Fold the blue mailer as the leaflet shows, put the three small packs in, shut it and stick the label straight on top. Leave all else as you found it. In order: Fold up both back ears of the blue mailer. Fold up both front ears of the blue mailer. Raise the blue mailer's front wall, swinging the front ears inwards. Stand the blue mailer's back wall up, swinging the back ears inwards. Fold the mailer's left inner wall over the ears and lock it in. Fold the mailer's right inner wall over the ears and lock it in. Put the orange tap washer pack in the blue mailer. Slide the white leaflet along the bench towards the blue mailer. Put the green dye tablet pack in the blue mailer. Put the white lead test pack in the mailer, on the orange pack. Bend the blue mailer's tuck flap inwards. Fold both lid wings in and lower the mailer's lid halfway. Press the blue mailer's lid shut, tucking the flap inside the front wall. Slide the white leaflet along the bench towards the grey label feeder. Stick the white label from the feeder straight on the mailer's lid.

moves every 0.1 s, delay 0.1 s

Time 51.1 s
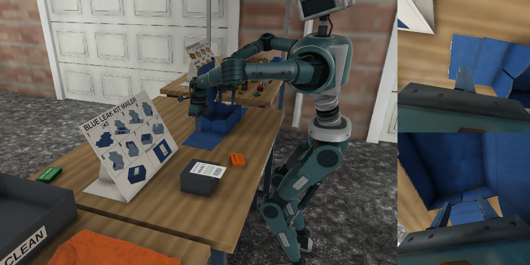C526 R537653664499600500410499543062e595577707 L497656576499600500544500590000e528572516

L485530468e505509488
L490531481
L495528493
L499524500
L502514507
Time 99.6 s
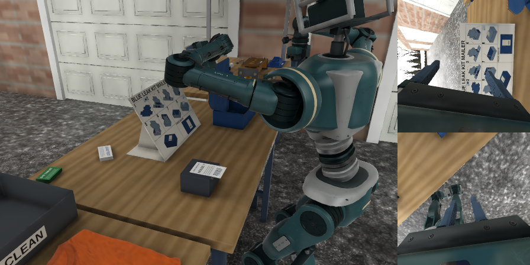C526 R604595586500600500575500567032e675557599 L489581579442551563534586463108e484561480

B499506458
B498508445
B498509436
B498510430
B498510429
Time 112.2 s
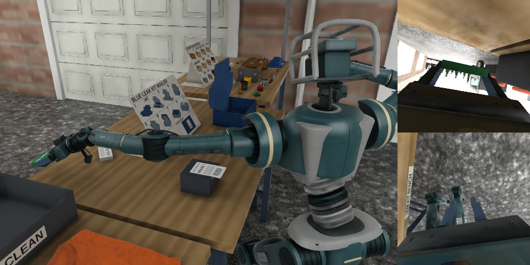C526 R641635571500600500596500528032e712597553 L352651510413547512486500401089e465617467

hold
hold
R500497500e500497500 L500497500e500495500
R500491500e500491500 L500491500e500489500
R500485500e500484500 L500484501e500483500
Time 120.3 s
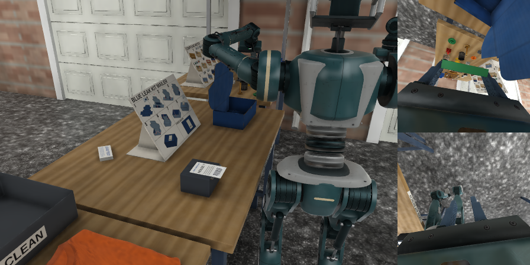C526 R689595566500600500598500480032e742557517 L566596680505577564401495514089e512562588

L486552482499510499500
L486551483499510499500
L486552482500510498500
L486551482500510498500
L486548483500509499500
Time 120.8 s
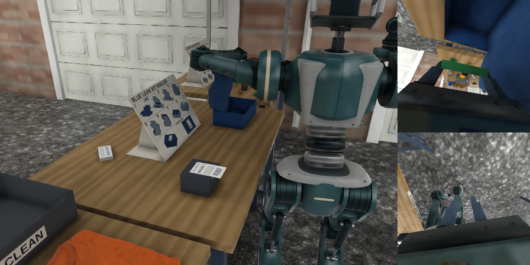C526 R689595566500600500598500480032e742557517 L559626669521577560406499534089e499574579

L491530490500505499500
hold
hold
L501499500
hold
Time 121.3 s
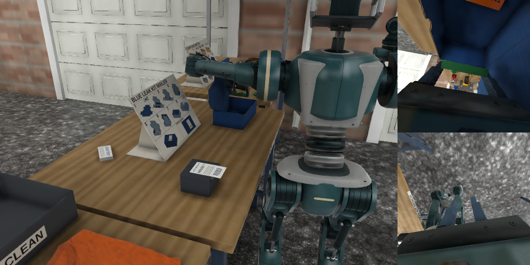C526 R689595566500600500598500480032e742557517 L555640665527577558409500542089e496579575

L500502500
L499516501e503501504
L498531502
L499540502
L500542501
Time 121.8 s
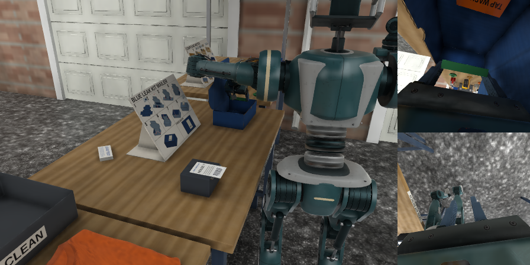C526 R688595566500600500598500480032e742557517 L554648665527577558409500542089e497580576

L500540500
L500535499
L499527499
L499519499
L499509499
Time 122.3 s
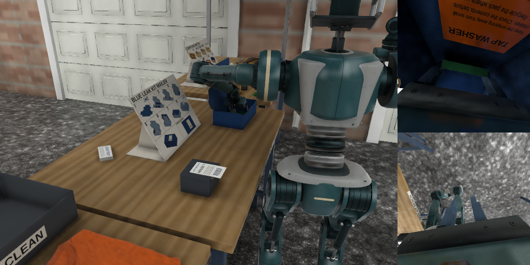C526 R688595566500600500598500480032e742557517 L554667665527576558409500542089e501588580

L500504499
hold
hold
L500502500499500500513
hold
L500501500
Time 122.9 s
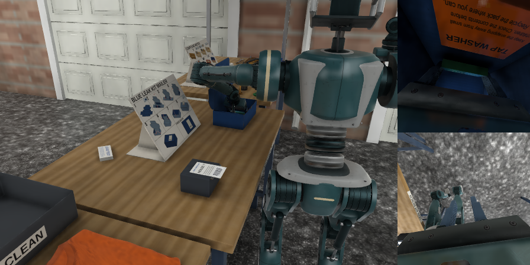C526 R688595566500600500598500480032e742557517 L554668665527576559409500542089e501589580

hold
L500486500
L500463500
L500446500
L500442499
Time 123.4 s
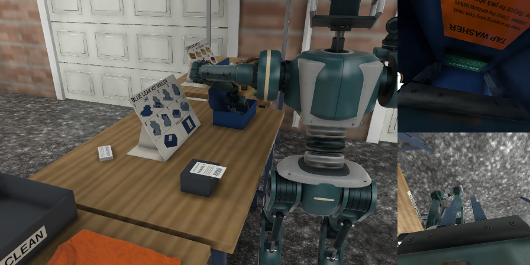C526 R688595566500600500598500480032e742557517 L554661665527577558409500542102e500586579

L499443498499498499500
Re500500500 L496444495498494497500e490481487
L494444492498492496500e490481486
L493445490497491496500
L493445490497491495500
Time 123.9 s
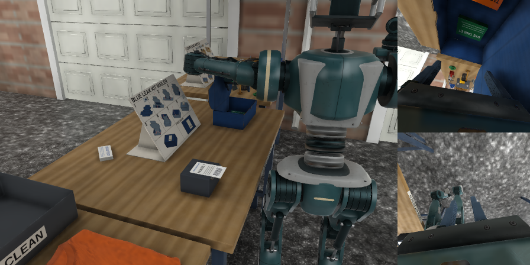C526 R688595566500600500598500480032e742557517 L553630663525577559406504535102e493575572

L493444490497491495500
L494446491497491495500
L494446491497490495500
L493445490497490495500
L492446490497491495500
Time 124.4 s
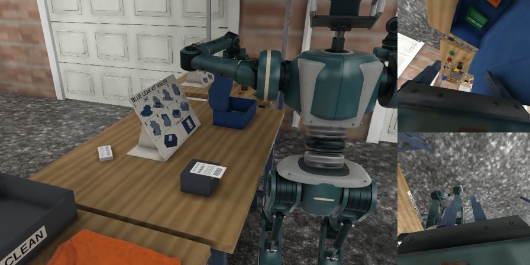C526 R688595566500600500598500480032e742557517 L549601658522578559403514518102e491570567

L489447488496488494500e501486498
L482452483496484492500e499486494
L473461478496480490500
L465474474495477489500
L461487471495474488500
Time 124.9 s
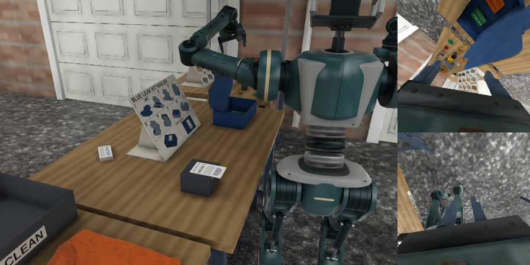C526 R689595566500600500598500480032e742557517 L540574649517579559404528490102e490564564

L459496471495473487500
L459501472496474487500
L458504471496474487500
L457504470496474488500
L458504470496474488500
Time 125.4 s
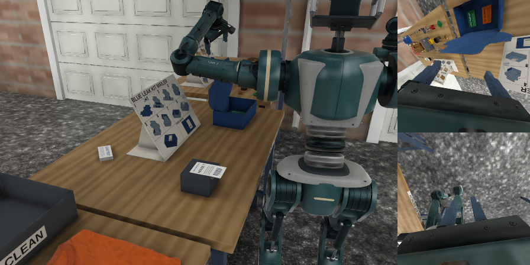C526 R689595566500600500598500480032e742557517 L518571634508581558430546445102e483571550

L458504470497474488500
L458504471498474488500
L457504470499473488500
L458504470499473488500e499519481
L458504471499473488500
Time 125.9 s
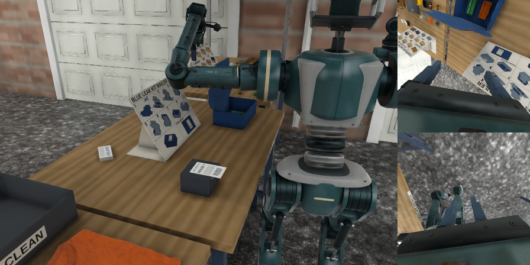C526 R688595566500600500598500480032e742557517 L495573618499583556476554419102e479580537

L458504471500473488500
L458505470500473489500
L458504470501473489500e500505477
L457504470502473489500e501501472
L458504471502473490500e502498470
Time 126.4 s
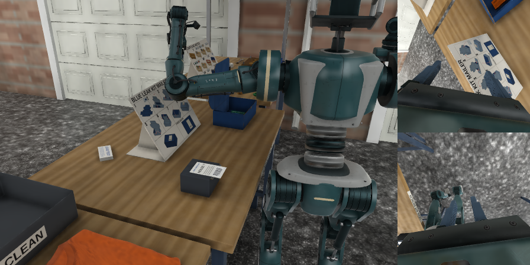C526 R689595566500600500598500480032e742558517 L472576602490584553530553421102e479588526

L458504470503472490500e503494467
L458504470503473490500e503489469
L458503470504473489503e505487468
L458503471505473490500e505488474
L458503471505473491500
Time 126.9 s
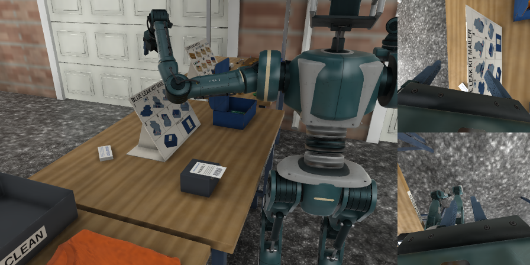C526 R689595566500600500598500480032e742557517 L449578586480585550574546451104e480584510

L458503470506473491500
L458504470506473490500
L457504469507473490500
L457504470507473491500
L459503471507473492500
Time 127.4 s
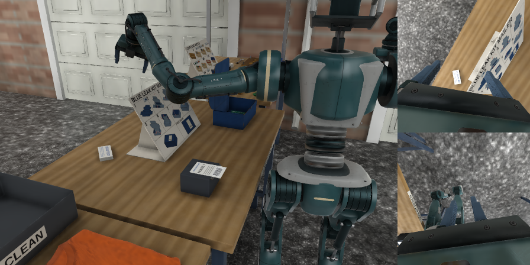C526 R688595566500600500598500480032e742557517 L426579570472584547595532500105e482582504

L459504471508473492500
L459506471509473492500
L461513473508474492500
L463524475508475493500
L470536480507478494500
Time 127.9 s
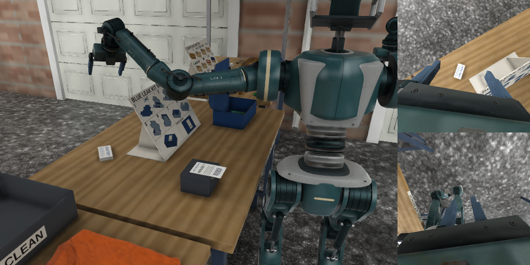C526 R688595566500600500598500480032e742557517 L404583555463582543586513549105e481579506

L481547488505485496500
L491553496502491498500
L499556501501495499500
L504557504501498499500
L505557505501498499500
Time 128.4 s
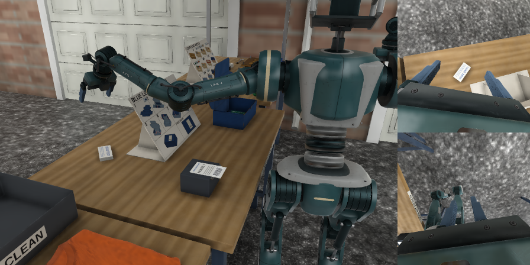C526 R688595566500600500598500480032e742557517 L395608550458582539571503571105e483590503

L504556505
L503555505501499500500
L504555504501498499500e509527502
L504556504501498499500
L503544503
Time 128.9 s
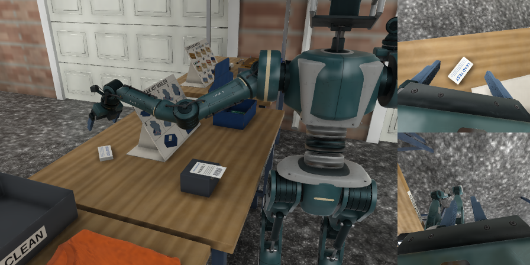C526 R688595566500600500598500480032e742557517 L397638552458582539568501573105e488606501

L502521501
L501504500
hold
hold
hold
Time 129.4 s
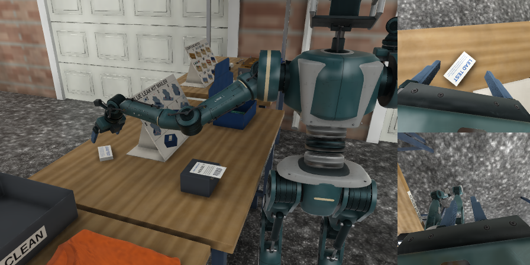C526 R688595566500600500598500480032e742557517 L398650553458582539568500573105e490611502

hold
L499499500
hold
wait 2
L498512500
L496525502
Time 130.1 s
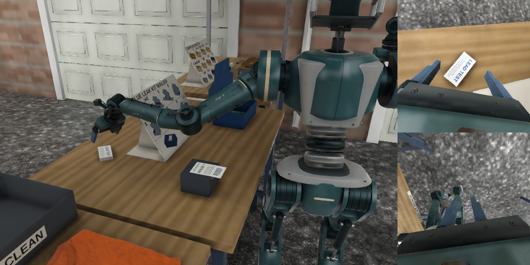C526 R689595566500600500598500480032e742557517 L398650553458582539568500573105e490610502

L495530503
L495527503
L495523503
L496519503
L496518503
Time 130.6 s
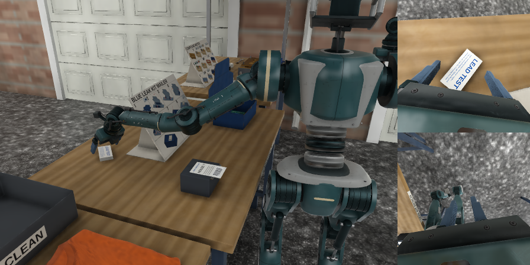C526 R688595566500600500598500480032e742557517 L395664555458582539568500573105e489613509

L497516503
L498509502
hold
hold
L500499500499499500497
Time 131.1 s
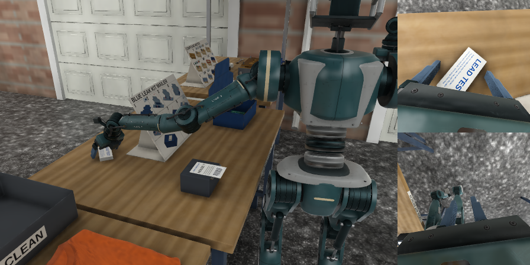C526 R688595566500600500598500480032e742557517 L394669556458582539568500573105e488614514

hold
L500500500500500500500
hold
hold
L500500500500500500497
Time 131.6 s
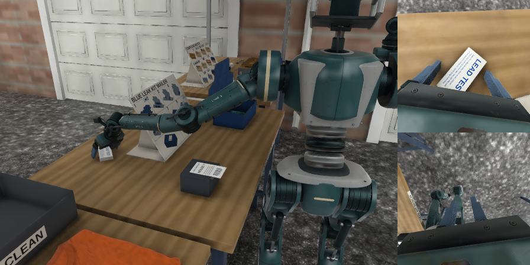C526 R688595566500600500598500480032e742557517 L394669556458582539568500574102e488614513

hold
L500500500500500500497
hold
L500500500500500500497
hold
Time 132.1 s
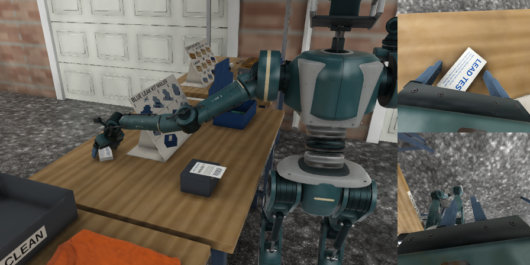C526 R688595566500600500598500480032e742557517 L394669556458582539568500574094e488614513

L500500500500500500497
hold
L500500500500500500497
hold
L500500500500500500497
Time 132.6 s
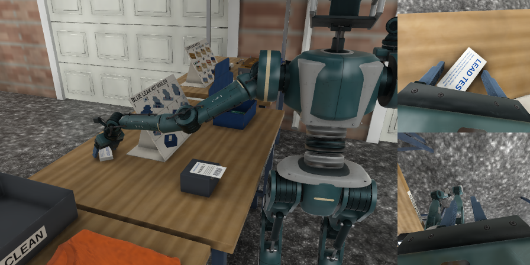C526 R688595566500600500598500480032e742557517 L394669556458582539568500574088e488614513

hold
L500500500500500500497
hold
L500500500500500500497
hold
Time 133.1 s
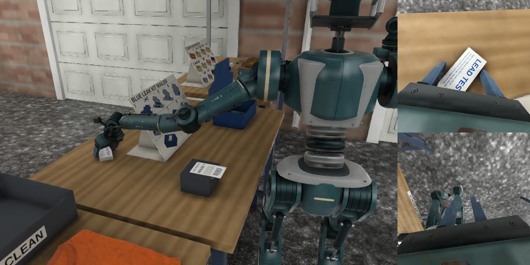C526 R688595566500600500598500480032e742557517 L394669556458582539568500574079e488614513

L500500500500500500497
hold
L500500500500500500497
hold
L500500500500500500497
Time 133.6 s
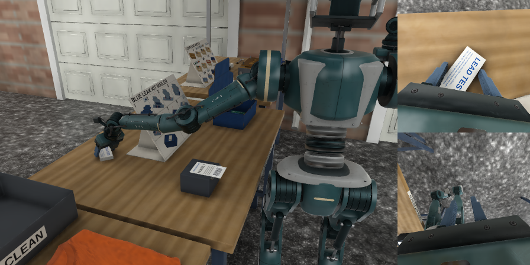C526 R688595566500600500598500480032e742557517 L394669556458582539568500574073e488614513

hold
L500500500500500500497
hold
L500500500500500500497
hold
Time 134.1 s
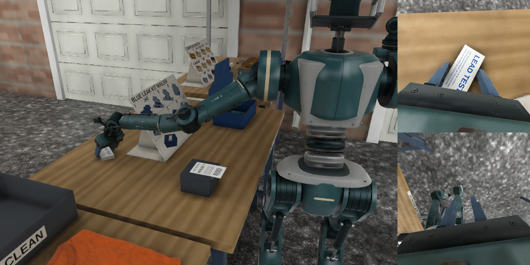C526 R688595566500600500598500480032e742557517 L394669556458582539568500574067e488614513

L500500500500500500497
hold
L500500500500500500497
hold
L500500500500500500497
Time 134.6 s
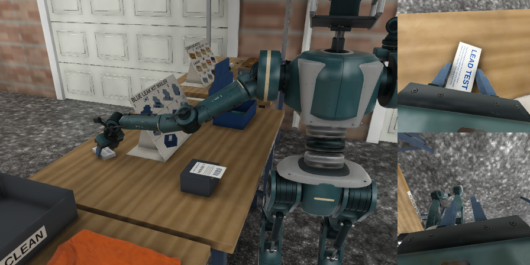C526 R688595566500600500598500480032e742557517 L394669556458582539568500574058e488614513

hold
L500500500500500500497
hold
hold
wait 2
L500485500
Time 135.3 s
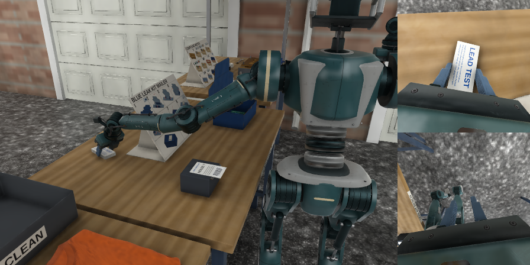C526 R688595566500600500598500480032e742557517 L394669556458582539568500574054e488614513

L500468500
L500454500
L500447501
L499443503
L499443503
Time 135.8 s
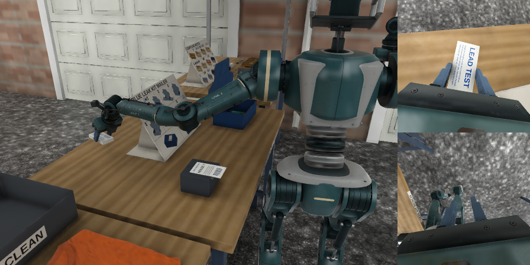C526 R688595566500600500598500480032e742557517 L394648556458582538568501574054e487608508

L499444504500501500500
L499444504
L499443504500501500500
L500444503
L500445504499501500500
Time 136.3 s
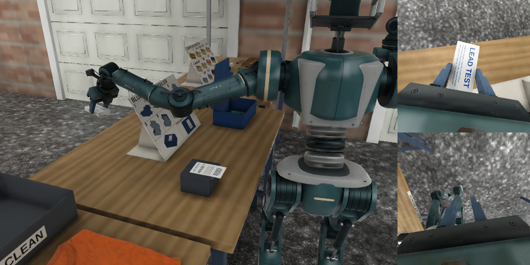C526 R688595566500600500598500480032e742557517 L393618557458582539569501573054e483595507

L503444505e492475515
L512449509499502500500
L523455513499503500500
L535465517498505500500
L544476519497506499500
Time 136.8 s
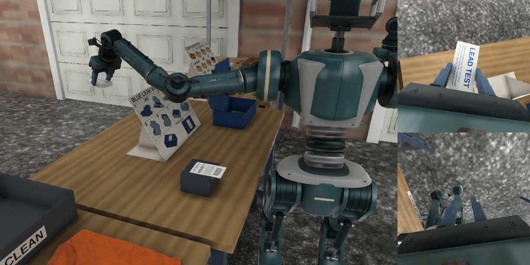C526 R688595566500600500598500480032e742557517 L401590562460583539571502570054e480584512

L549487520497506499500
L553494522497506499500
L554497522497507499500
L554498522497507499500
L554498522497507499500e502492490
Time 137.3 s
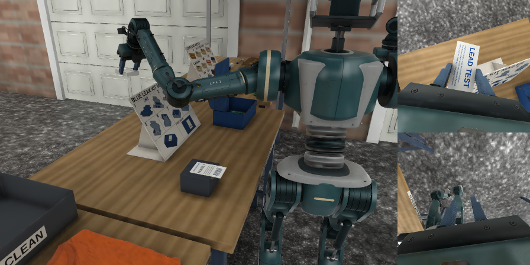C526 R688595566500600500598500480032e742557517 L428584573465586538579506561054e481587507

L554497522497507499500e502480487
L554497522497508498500e501477491
L554498523497507498500e499479497
L554497523498507498500e500479502
L554497523498507499500e498480509
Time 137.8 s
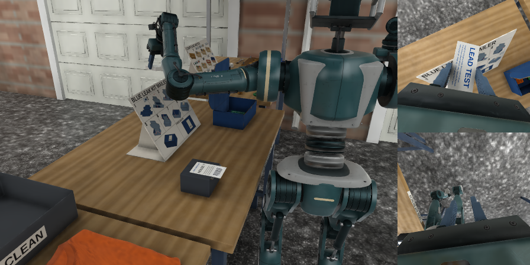C526 R688595566500600500598500480032e742557517 L457582584470588537586508551054e482578503

L554497522497507499500e497481513
L554497522497507498500e497479516
L554497522497507498500e497479523
L554497523497508499500e497480528
L552500523497509499500e498482531
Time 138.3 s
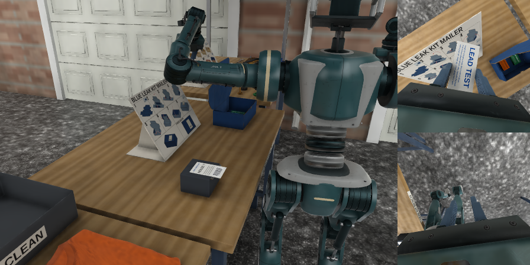C526 R689595566500600500598500480032e742557517 L486581596476591535592510539054e481567511

L552504525497510498500e499486537
L551510526497512498500e497506548
L550515528496514498500e498530565
L546520529496516497500
L543525529496517497500e511546564
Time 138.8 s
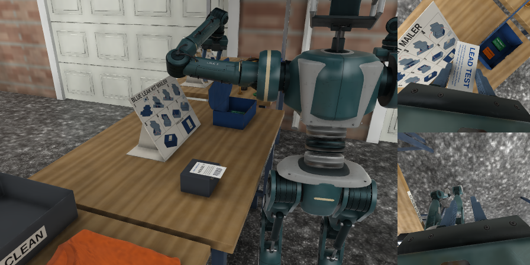C526 R689595566500600500598500480032e742557517 L513585609485593533598509517054e480568536

L542528529496519497500e515535551
L539530529496519498500e515522537
L535535530497518498500e515519530
L530539529497516498500e513521522
L523544528498514498500e511520515
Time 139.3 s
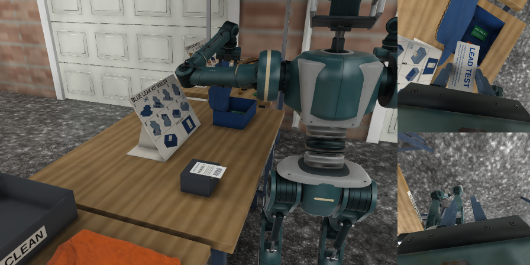C526 R689595566500600500598500480032e742557517 L534602624500596528598505483054e487585562

L518547526499512498500e509517510
L512549525499510498500
L508551524499508498500
L505552524500508498500
L504547521500507499500
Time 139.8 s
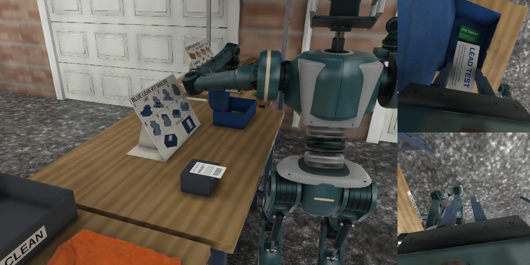C526 R689595566500600500598500480032e742557517 L542628638508597524593501464054e493596568

L502531513500504499500
L500511505
L499500500501500500500
hold
L500503500
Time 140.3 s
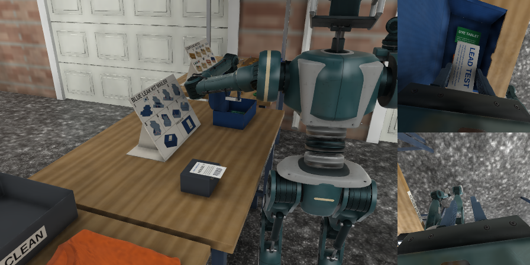C526 R688595566500600500598500480032e742557517 L543639643511597523591500459054e496601569

L501516500
L501530499500501501500
L501539500
L501541501501500500500
L500534501
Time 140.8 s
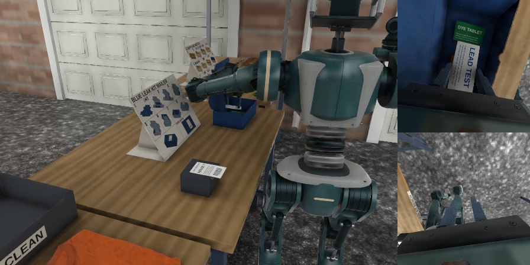C526 R688595566500600500598500480032e742557517 L544652643510597524591501458054e496604568

L499525499
L499520498
L499517498
L499510499
hold
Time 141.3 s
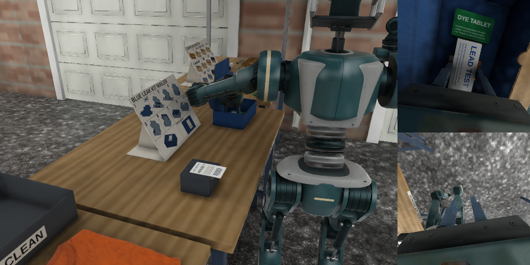C526 R689595566500600500598500480032e742557517 L544664642511596525591501458054e497608566

hold
hold
L500502499499500500513
hold
hold
